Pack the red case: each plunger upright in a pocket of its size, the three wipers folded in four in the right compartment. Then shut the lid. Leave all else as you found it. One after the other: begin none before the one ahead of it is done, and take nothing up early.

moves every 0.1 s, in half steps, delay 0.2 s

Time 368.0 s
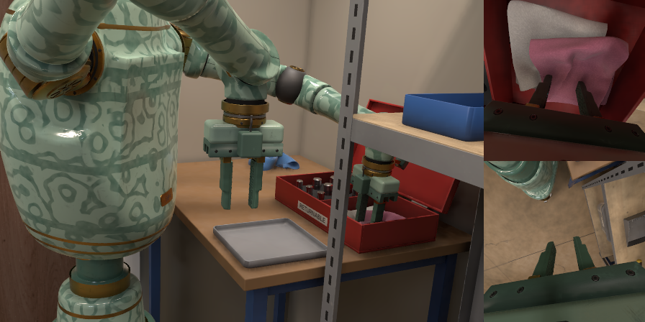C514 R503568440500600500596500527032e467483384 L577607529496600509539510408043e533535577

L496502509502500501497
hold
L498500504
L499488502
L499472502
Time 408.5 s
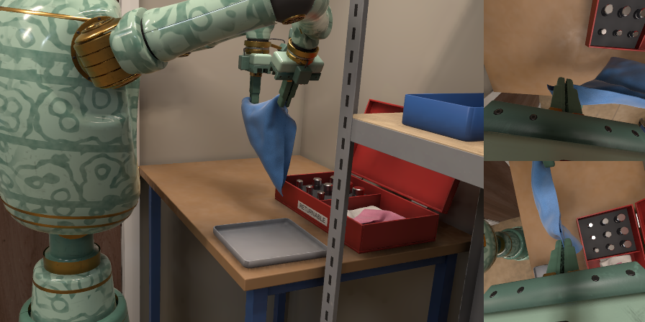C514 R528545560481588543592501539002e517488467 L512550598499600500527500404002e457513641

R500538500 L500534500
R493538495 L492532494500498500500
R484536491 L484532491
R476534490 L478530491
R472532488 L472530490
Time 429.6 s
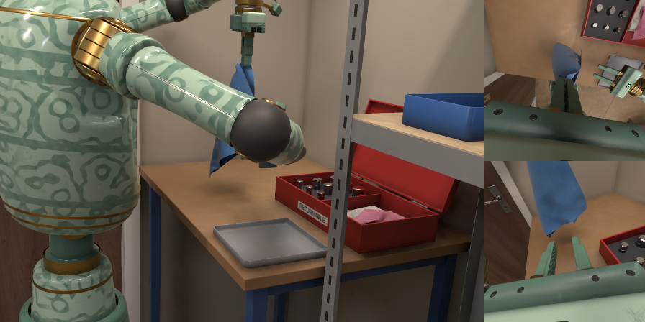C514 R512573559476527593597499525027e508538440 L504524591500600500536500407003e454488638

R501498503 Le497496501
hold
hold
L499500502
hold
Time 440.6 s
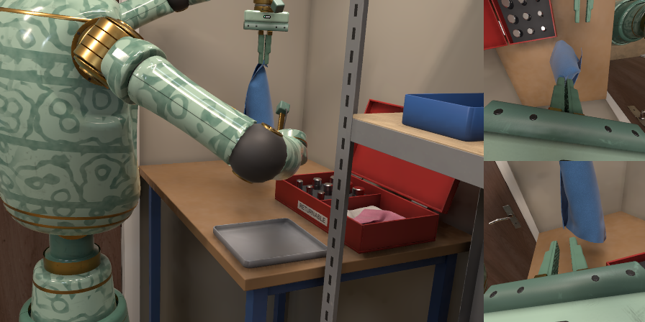C514 R511568569469512594595500531019e508548448 L516523596500600500400500496003e455481632

R494502530504498500500
R495500528506498500500e505510530
R495500528506496502500e505508530
R494500530504496502500
R494502530504498502500
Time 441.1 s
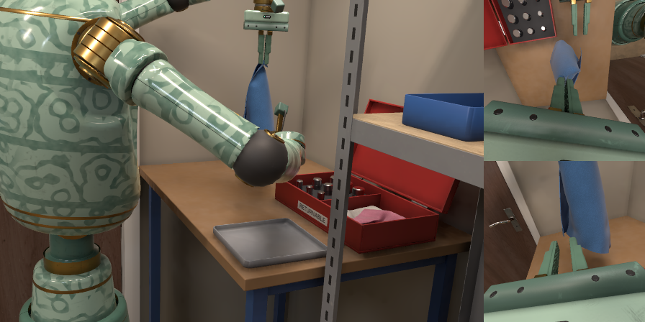C514 R509569577465507594594500535019e510552456 L516523596500600500400500496003e455481632

R492500529
R488500528
R488500528
R489500526
R491500520
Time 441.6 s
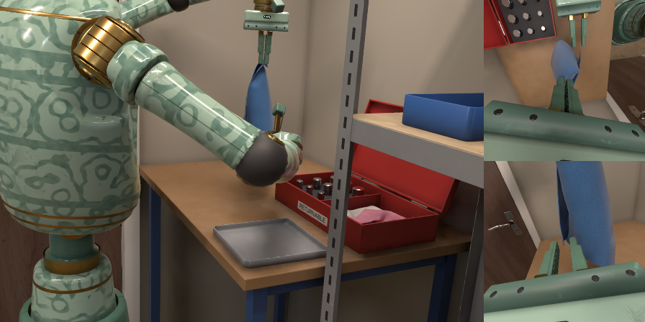C514 R508569584463504593593500537019e510555464 L516523596500600500400500496003e455481632

R494500515
R495500507
hold
R500500500
hold
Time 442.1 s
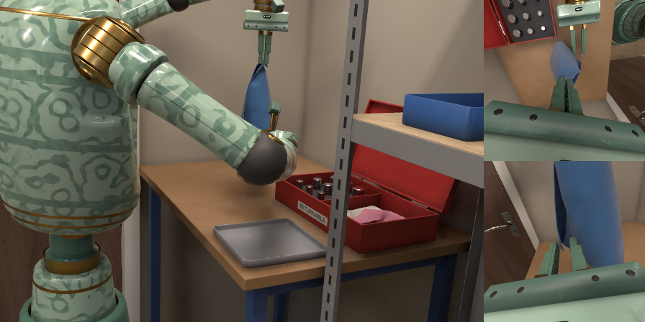C514 R506569590463504593593500537019e511556469 L516523596500600500400500496003e455481632

hold
hold
hold
hold
hold
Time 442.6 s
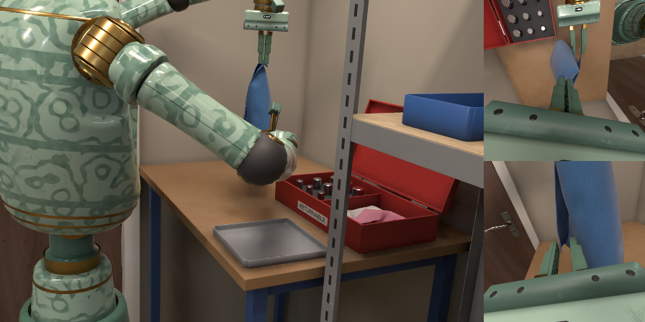C514 R506569590464504593593500537019e511556469 L516523596500600500400500496003e455481632

hold
hold
R498498499500500500494
R496498500
R492500503
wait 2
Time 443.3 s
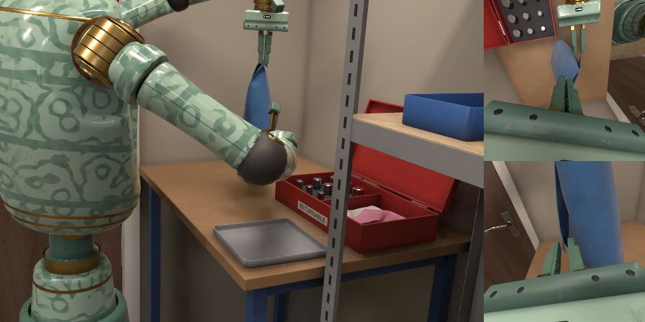C514 R506569590464504593593500537013e511556469 L516523596500600500400500496003e455481632

R498498499500500500486
hold
hold
hold
hold
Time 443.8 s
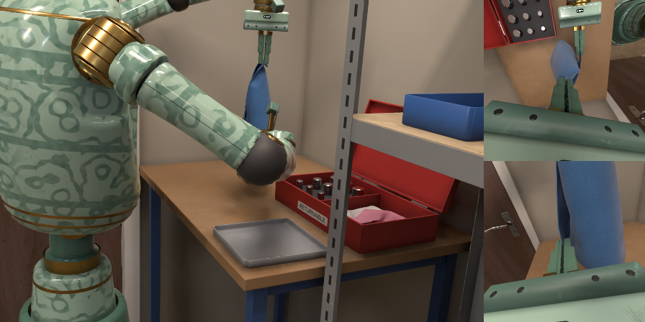C514 R505569590464504593593500536002e511556469 L516523596500600500400500496003e455481632

hold
R499500497498500499500 L498500499500494500500
R500500494496500498500 L496500498500486500500
R502498490494500498500 L494502500500476500500
R503498488493500497500 L492504499500468500500
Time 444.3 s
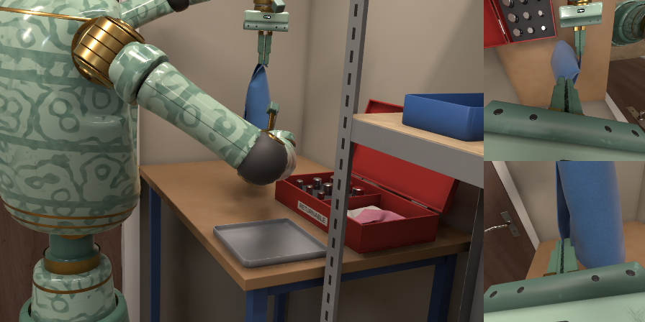C514 R505569590464505593593500536002e511556469 L516523596500600500400500492003e455481632

R503498488493500497500 L492506499500466500500
R503500488493500497500 L492506499500466500500
R503498488493500497500 L492504499500466500500
R503498488493498497500 L492504499500466500500
R503498488493498497500 L492504499500466500500
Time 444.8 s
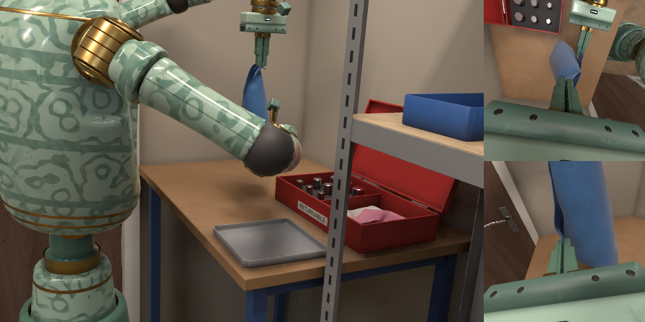C514 R506569587464512593593500536002e513551466 L514525596500600500407500464003e454483634

R503498488493500497500 L492504499501466498500
R503498488493500497500 L493504497501466498500
R503498488493500497500 L492504499500466500500
R503500488494500498500 L492504499499466502500
R503500488494500498500 L494504500500466500500
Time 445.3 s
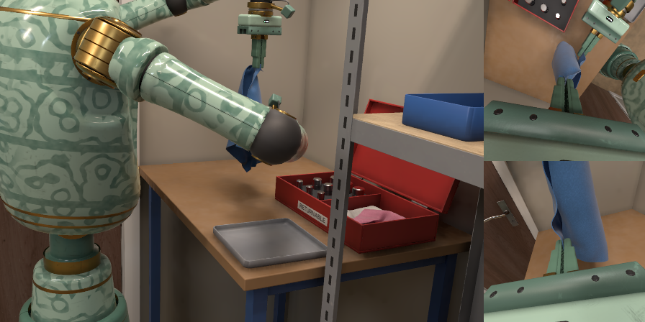C514 R507569584464520591593500537002e515545464 L512526596501600500423500436003e454484636

R501498487493500497500 L492506499500466500500e501514507
R502496486491500496500 L490506498500468500500e501516509
R502498486491500496500 L490506498500466500500
R502498486489498495500 L491504496500466500500
R501498483487498495500 L491506496500466500500
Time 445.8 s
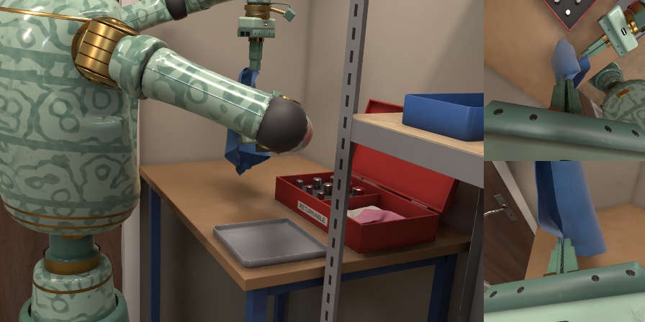C514 R508569581465527590593500536002e517539461 L510528595500600500447500415003e454487637

R501496483487498495500 L490506498500466500500
R501496481487500495500 L488506497500466500500
R501496483487500495500 L488506497500466500500
R501496483486500496500 L488506497500466500500
R501496481486498496500 L490506498500466500500
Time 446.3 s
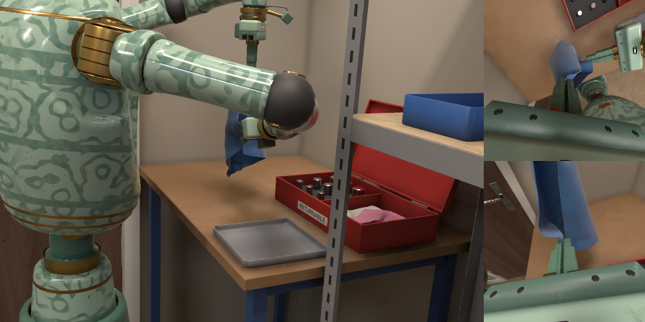C514 R508568576466538586593499537002e519529459 L508530595500600500478500403003e453489639

R501496481489498495500 L490506498500466500500
R501496481489500495500 L488506497502466501500
R501496483487500495500 L488506497502466501500
R501496483487498495500 L490506498500466500500
R501496483487498495500e501458503 L488506497500466500500
